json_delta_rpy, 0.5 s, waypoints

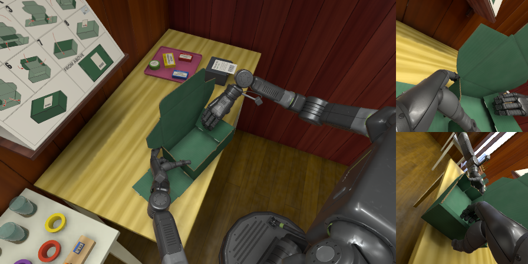R 546 -80 51, 19 15 -97, -8 99 13, 56, tips 15 10 124, 20 80 125, 4 83 125, -12 83 122, -27 86 109. L 561 146 68, 11 -97 -23, -99 -13 7, 96, tips 21 30 115, 22 -110 123, 4 -106 125, -10 -41 66, -21 -39 59. Base. Camera 195 441 852, 38 -45 -81, -73 -68 4

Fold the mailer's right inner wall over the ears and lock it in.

{"right": {"position": {"x": -0.6, "y": -1.4, "z": -12.5}, "rotation": {"roll": -2.8, "pitch": -0.8, "yaw": -0.5}, "grip": 0.59, "thumb": {"thumb_x": -0.1, "thumb_y": -0.1, "thumb_z": 0.0}, "index": {"index_x": 1.5, "index_y": 2.4, "index_z": 1.2}, "middle": {"middle_x": 0.0, "middle_y": -0.2, "middle_z": 0.0}, "ring": {"ring_x": 0.0, "ring_y": -0.2, "ring_z": 0.0}}, "left": {"position": {"x": -1.1, "y": -1.3, "z": -5.8}, "rotation": {"roll": 0.3, "pitch": -0.7, "yaw": -0.2}, "thumb": {"thumb_x": -19.0, "thumb_y": -3.4, "thumb_z": -0.8}, "index": {"index_x": -0.2, "index_y": 0.3, "index_z": 0.2}, "middle": {"middle_x": -0.1, "middle_y": 0.3, "middle_z": -0.1}, "ring": {"ring_x": 0.0, "ring_y": 0.0, "ring_z": 0.1}, "little": {"little_x": 0.5, "little_y": 0.0, "little_z": -0.9}}, "base": {"forward": -0.1, "left": -0.1, "turn_left": 0.0}}
